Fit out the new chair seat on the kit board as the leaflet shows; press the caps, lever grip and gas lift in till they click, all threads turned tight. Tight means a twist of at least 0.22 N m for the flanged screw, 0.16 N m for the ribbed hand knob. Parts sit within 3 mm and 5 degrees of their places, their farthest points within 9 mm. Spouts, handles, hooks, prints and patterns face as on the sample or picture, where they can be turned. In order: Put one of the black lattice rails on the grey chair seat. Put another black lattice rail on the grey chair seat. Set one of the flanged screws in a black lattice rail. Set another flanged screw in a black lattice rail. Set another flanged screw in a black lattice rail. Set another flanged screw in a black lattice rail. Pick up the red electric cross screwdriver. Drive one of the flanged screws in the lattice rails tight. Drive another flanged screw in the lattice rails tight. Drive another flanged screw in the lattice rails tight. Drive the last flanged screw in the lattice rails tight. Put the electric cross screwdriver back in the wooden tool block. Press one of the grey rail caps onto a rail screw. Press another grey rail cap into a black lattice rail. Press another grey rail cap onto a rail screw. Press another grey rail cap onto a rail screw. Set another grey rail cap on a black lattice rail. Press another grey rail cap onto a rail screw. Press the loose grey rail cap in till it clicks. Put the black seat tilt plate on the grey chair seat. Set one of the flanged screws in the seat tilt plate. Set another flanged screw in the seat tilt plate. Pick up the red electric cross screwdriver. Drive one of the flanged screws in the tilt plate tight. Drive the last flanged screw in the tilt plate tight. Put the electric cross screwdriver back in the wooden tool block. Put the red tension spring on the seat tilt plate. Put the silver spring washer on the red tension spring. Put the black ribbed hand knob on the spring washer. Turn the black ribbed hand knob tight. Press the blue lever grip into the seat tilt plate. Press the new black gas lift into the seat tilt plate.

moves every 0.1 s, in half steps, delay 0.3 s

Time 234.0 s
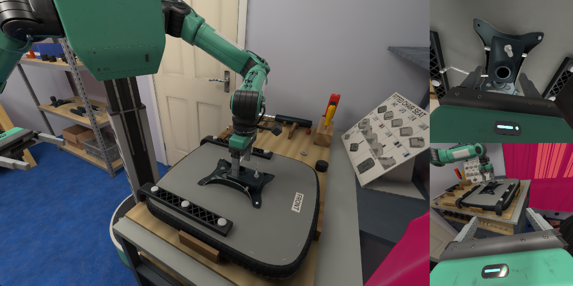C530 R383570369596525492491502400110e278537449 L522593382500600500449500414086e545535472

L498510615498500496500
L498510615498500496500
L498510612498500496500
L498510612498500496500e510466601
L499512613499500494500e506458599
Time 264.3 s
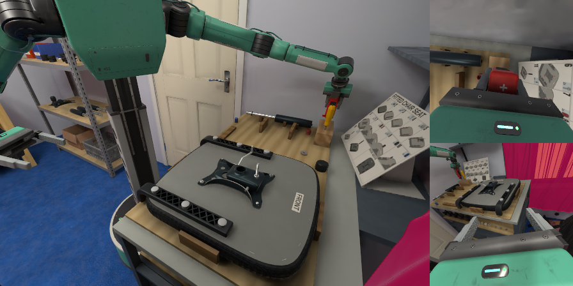C530 R383570369596525492491501400110e278537449 L653585491519594528582500443042e557513509

L498494499498500499490
L497476498
L497456498
L498436499
L497426501
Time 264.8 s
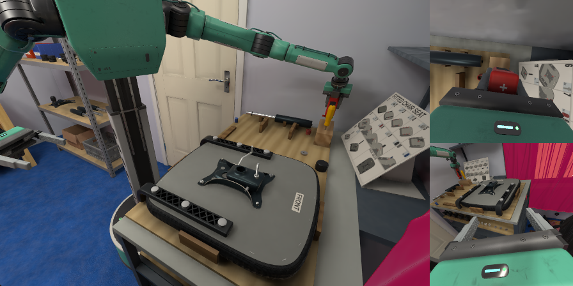C530 R383570369596525492491501400110e278537449 L653585491519594528582501443042e557513509

L496418500
L496412500
L493400496
L489390495500502500500e504458519
L479388489500504500500e500458526
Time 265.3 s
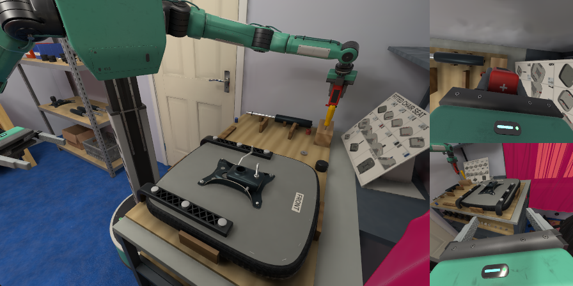C530 R383570369596525492491501400110e278537449 L653568490520594528582500443042e558507515

L467394481500504500500
L453402470500506500500
L441412463500508500500
L427428454500510500500
L419442449500510500500
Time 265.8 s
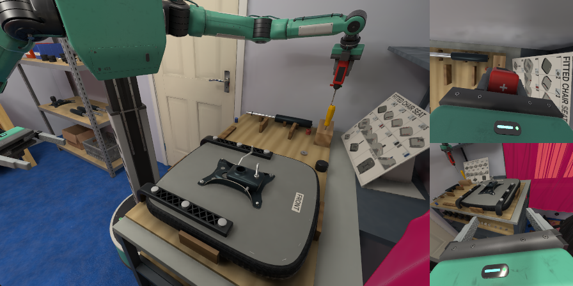C530 R383570369596525492491501400110e278537449 L648541487521594527580500440042e558498522

L413458443502512501500
L410470441502512501500
L408482437499512502500e496496510
L405490437499512502500e498494506
L405496437500512500500
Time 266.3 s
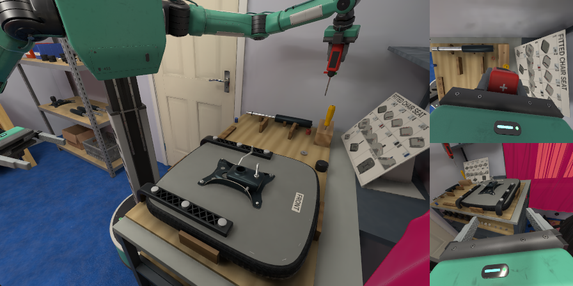C530 R383570369596525492491501400110e278537449 L629526474524594526574500433042e556494529

L405502437500512500500
L405508437499514502500
L412512442501512503500
L444508462502508501500
L476502485
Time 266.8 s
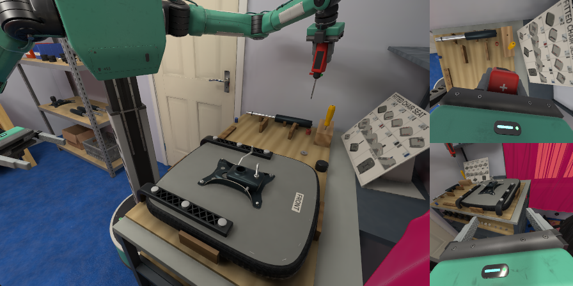C530 R383570369596525492491501400110e278537449 L605525458527593523566499425042e556494530

hold
L497496501497500501500
L497496501
hold
hold
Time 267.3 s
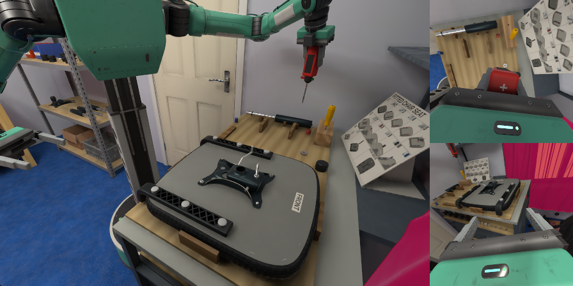C530 R383570369596525492491501400110e278537448 L596526452528594522562500422042e557496527

hold
L461504475500504500500
L424514452500510500500
L406520438501514498500e509514460
L406520438500514500500e510504459
L406520438500512500500e511496453
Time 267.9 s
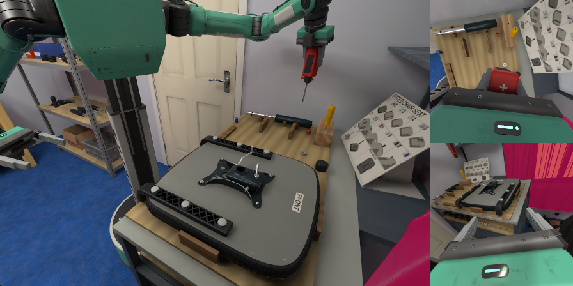C530 R383570369596525492491501400110e278537449 L593527450528594521562500421042e557496527

L407522441500512500500e512488448
L409522442500512500500e511486445
L409522442499512502500e510482440
L410524441499512502500e509474430
L410524441500512500500e508474424
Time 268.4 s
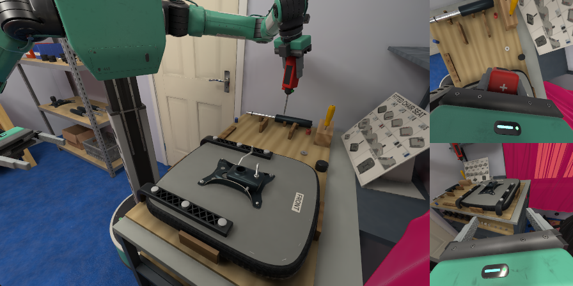C530 R383570369596525492491501400110e278537449 L570534434531593518552500414042e560497515

L410522441500512500500e504484419
L409520442499514502500e499486416
L409522442499512502500e492488408
L412524442500512500500e487498402
L412524442500512500500e483510404
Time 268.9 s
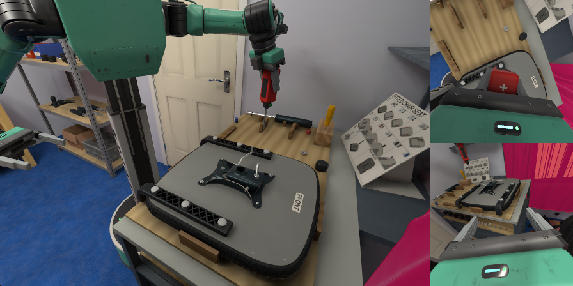C530 R383570369596525492491501400110e278537449 L547541418533593515542500409042e562492497

L410522443500512500500e477516405
L409522442500514500500e474492403
L409522442500514500500e466492400
L412522442500512500500e459506403
L410524443499512502500e455518410
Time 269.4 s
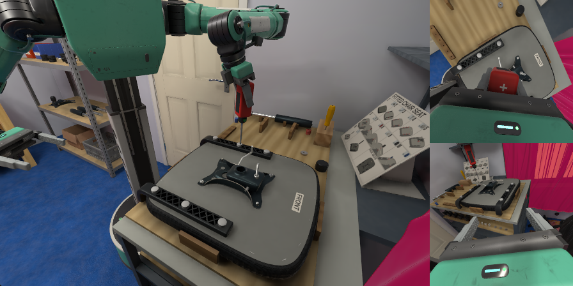C530 R383570369596525492491501400110e278537449 L523548402534593511531500405042e558493472

L414524445497512501500e452518415
L421524450497512501500e451520424
L437532460500510500500e458522440
L458536473500506500500e468524461
L480534490e483522482
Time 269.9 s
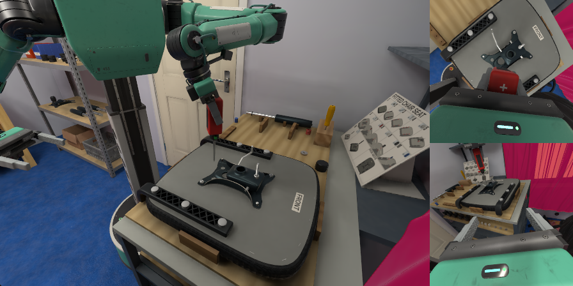C530 R383570369596525492491502400110e278537449 L500555386535593507520500402042e547494447

L496526500e495516497
L502514504e500504500
L501502503
hold
hold
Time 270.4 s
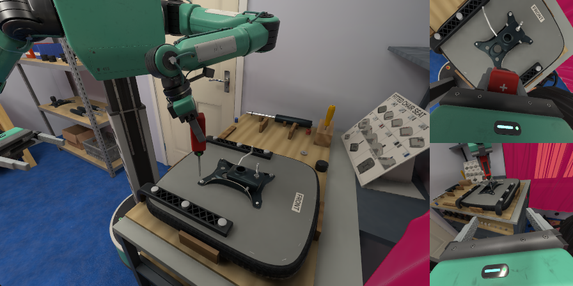C530 R383570369596525492491502400110e278537449 L490564379536593505515500401042e540500437

hold
hold
L504496505
L503496507
L503498507
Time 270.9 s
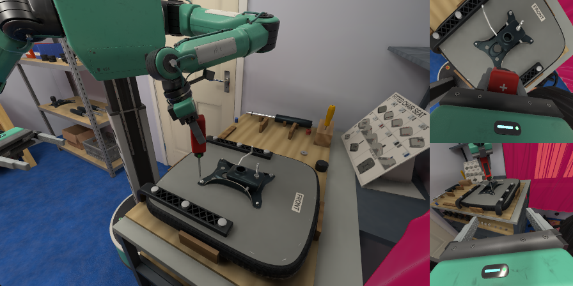C530 R383570369596525492491502400110e278537449 L490565379536593505515500401042e540499437

hold
L501496503
hold
hold
hold
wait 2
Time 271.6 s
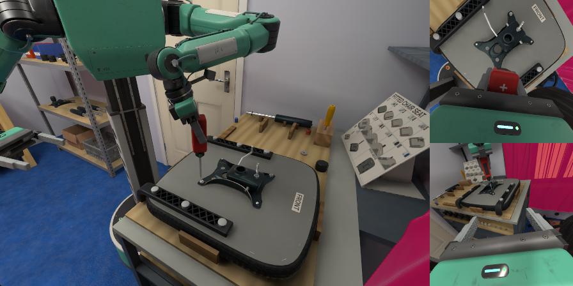C530 R383570369596525492491502400110e278537449 L491565380536593505515500401042e541499438

L503506502
L504512500
L503516502
L501514503
L500512504
L500510504
L500510504
hold
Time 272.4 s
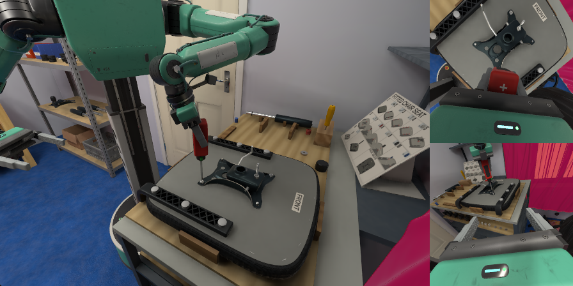C530 R383570369596525492491502400110e278537449 L492568379536593505516500401042e540501438

hold
hold
hold
L500510504
hold
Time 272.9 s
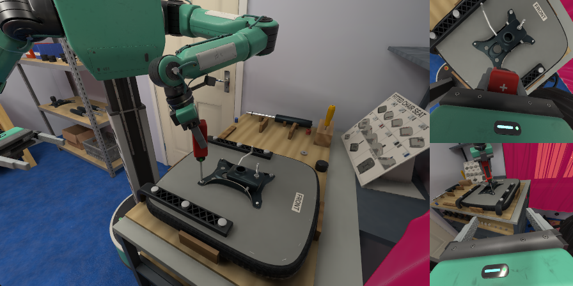C530 R383570369596525492491501400110e278537448 L491569379536593505515500401042e540502438

hold
L502510504
hold
hold
hold
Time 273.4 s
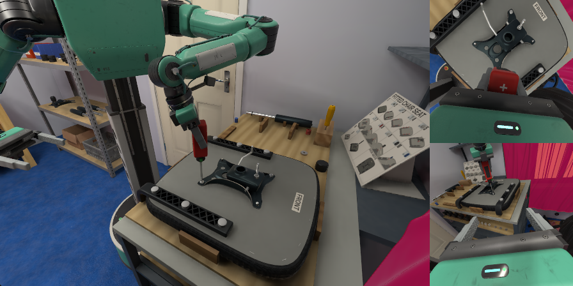C530 R383570369596525492491501400110e278537448 L491569379536593505516500401042e540502437

hold
L500510504
hold
hold
L502510504
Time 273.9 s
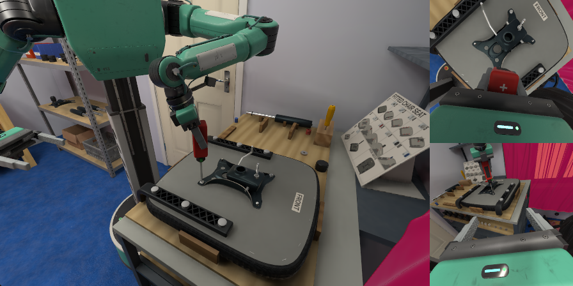C530 R383570369596525492491501400110e278537448 L491569379536593505515500401042e540502438

hold
hold
hold
hold
hold
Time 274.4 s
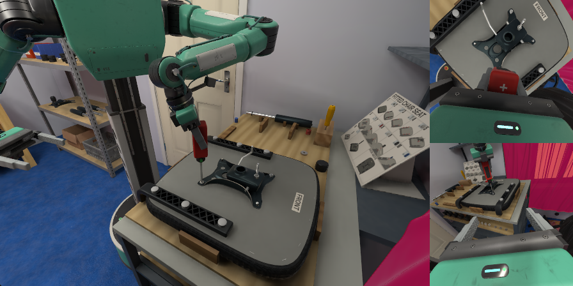C530 R383570369596525492491501400110e278537448 L491569379536593505515500401042e540502438

L500510504
hold
hold
hold
L502508504
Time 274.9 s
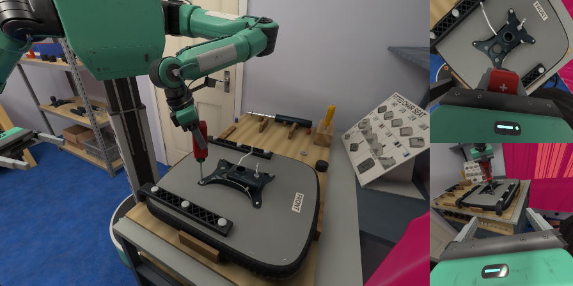C530 R383570369596525492491501400110e278537448 L491570379536593505516500401042e540502438

hold
hold
hold
hold
hold
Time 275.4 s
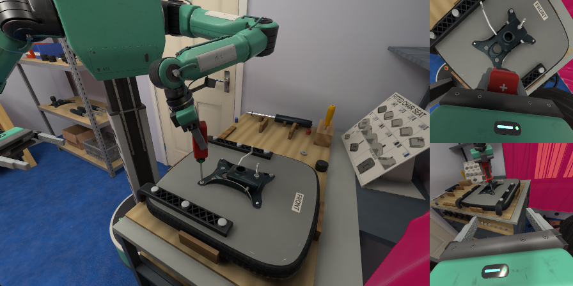C530 R383570369596525492491501400110e278537449 L491570379536593505515500401042e540503438

hold
hold
hold
hold
hold
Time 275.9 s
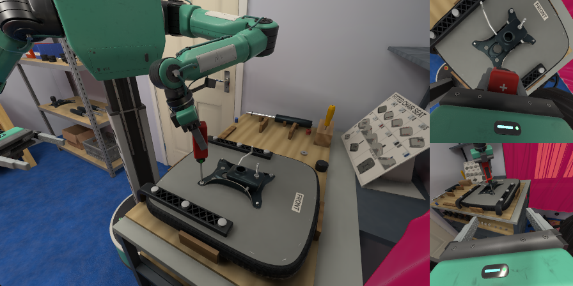C530 R383570369596525492491501400110e278537449 L491570379536593505516500401042e540503438

hold
hold
hold
hold
hold
